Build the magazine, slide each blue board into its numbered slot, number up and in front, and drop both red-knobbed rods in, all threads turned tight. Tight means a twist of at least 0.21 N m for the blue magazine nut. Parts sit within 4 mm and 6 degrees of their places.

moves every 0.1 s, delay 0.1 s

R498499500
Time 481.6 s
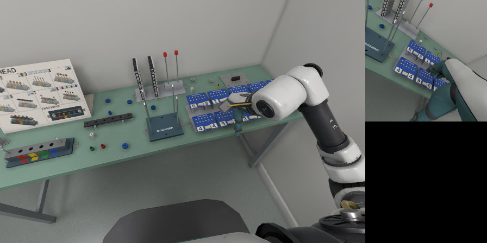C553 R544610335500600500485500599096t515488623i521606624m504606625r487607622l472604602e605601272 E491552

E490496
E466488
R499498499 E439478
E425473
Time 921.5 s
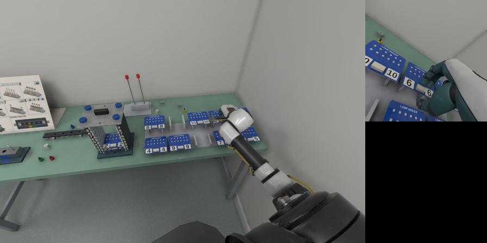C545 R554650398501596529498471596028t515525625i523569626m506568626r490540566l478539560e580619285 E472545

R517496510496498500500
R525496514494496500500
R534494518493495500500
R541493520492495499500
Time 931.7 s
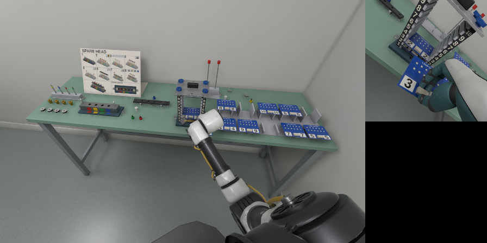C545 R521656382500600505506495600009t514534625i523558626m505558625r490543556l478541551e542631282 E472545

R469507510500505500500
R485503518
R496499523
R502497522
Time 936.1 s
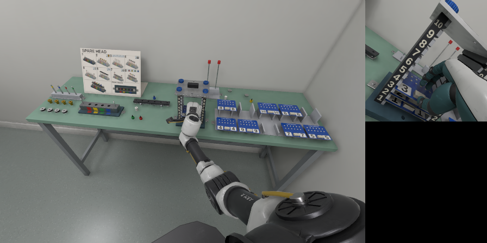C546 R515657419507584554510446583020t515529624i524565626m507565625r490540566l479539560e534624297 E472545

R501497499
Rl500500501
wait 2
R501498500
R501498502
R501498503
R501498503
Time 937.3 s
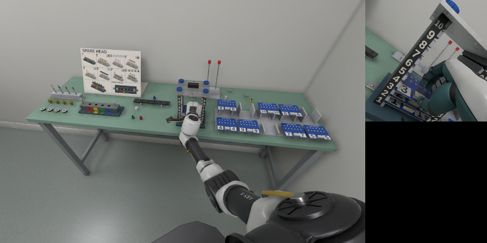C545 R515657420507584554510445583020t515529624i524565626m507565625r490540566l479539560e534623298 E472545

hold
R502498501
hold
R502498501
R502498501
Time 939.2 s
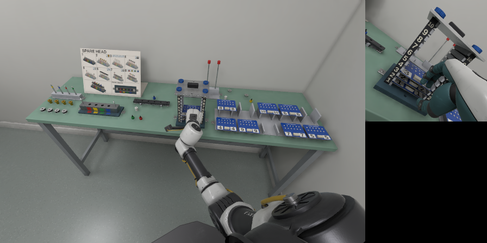C545 R517656402506587549511451587028t514525624i524568626m507568625r490540566l478539560e540632282 E472545

R552497496487500501500
R557497501486500502500
R556498504486500502500
R557500506486500502500
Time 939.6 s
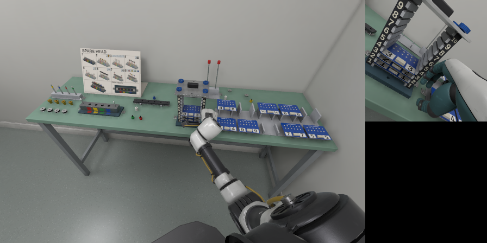C545 R537656400504594533511467594028t514525624i524568626m507568625r490540566l478539560e558628286 E472545

R555503508486501501500
R551506508486501501500
R542508507487500502500
R529509504490500502500
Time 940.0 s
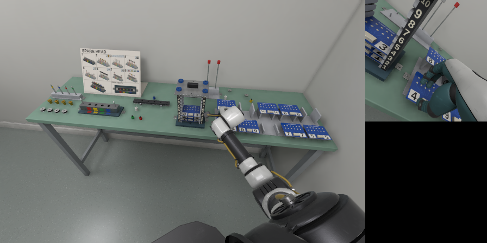C546 R558659403502599514512486598028t514525624i524568626m507568625r490540566l478539560e572619294 E472545

R517507502493500501500
R507504500
R501500499
hold
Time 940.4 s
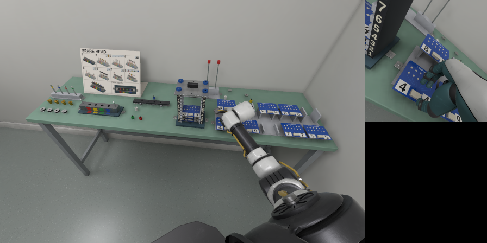C546 R565662403500600505512495599028t514525624i524568626m507568625r490540566l478539560e573617296 E472545

hold
hold
hold
R498499499
hold
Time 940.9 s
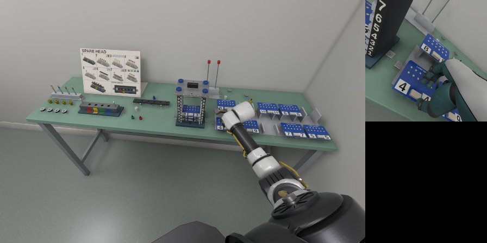C546 R565662403501600505512495599028t514525624i524568626m507568625r490540566l478539560e572617296 E472545

hold
hold
R499502499
R499506499
R499512499
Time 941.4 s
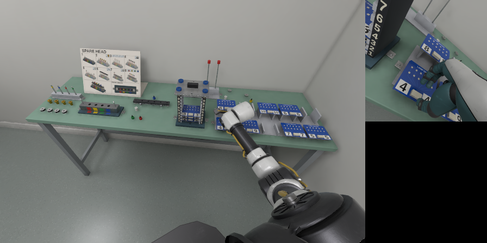C546 R564663403501600505512495599028t514525624i524568626m507568625r490540566l478539560e572617296 E472545

R500515500
R500514500
R500509499500500499500
hold
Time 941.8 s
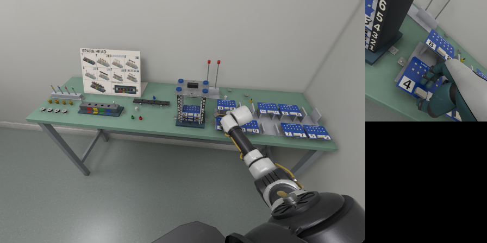C546 R564669404501600505512495599028t514525624i524568626m507568625r490540566l478539560e569618296 E472545

R499500498
hold
hold
Rt501504500i500494500m500495500
hold
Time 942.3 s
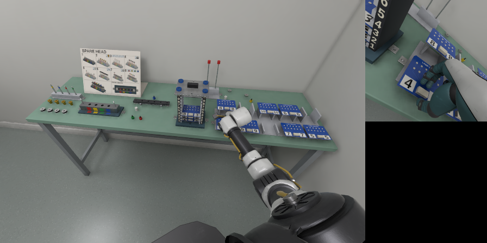C545 R564669404501600506512494599028t514525624i524569626m507568625r490540566l478539560e569618296 E472545

Rt500504500i500493499m500495500
Rt500503500i500493499m500495500
Rt500503500i500494500m500495500
Rt500503500m500495500
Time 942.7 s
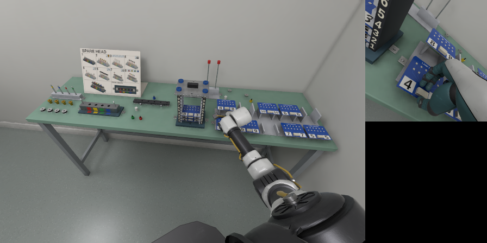C546 R564669404501600506512494599017t515530624i524561625m507562625r490540566l478539560e569618296 E472545

Rt500504500i500495500m500495500
Rt500499500i500494500m500495500
Ri500493500m500495500
Rt500504499i499498499m500498499
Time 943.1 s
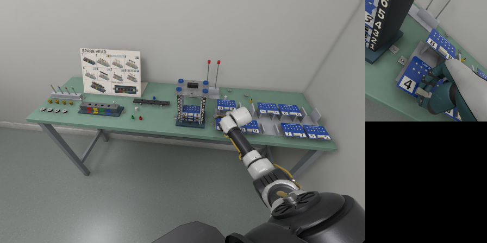C545 R564669404501600506512494599012t515530625i524556626m507557626r490540566l478539560e569618297 E472545

Rt501512497i499498498m499498498r500500498l501500499
Rt502519495i499497497m499496497r500500497l501500497
R500498498i499495498
R500492498i499494498m500494497r500500497
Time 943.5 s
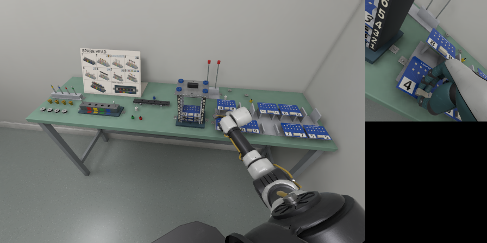C545 R564669404501600505512494599010t515532624i524556625m506557625r490540564l479539558e569618296 E472545

R499482497t502514496i498493498r500500497l501500498
R497472495i498492497l501500498
R490469489t501514496m499493497r500500497l500500498
R481470480500499500500l500500498
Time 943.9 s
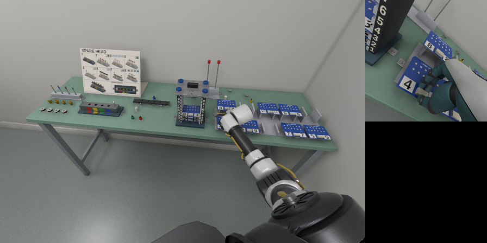C546 R564662402501600505512495599009t515532624i524557626m507557625r490540561l479540555e573617295 E472545

R470477473r500501497l500500498
R461480470
R453486471l500501498
R449490474r499501498
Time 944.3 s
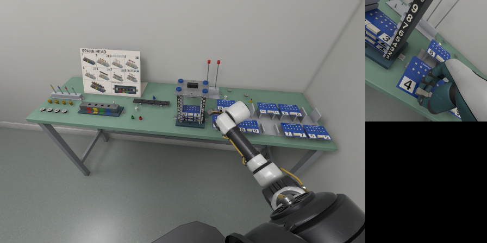C546 R551654392501600505511494599009t515532624i524556625m506557625r491541558l479540553e571622289 E472545

R447495478
R444498481
R445501486r500502499l500501499
R445503491
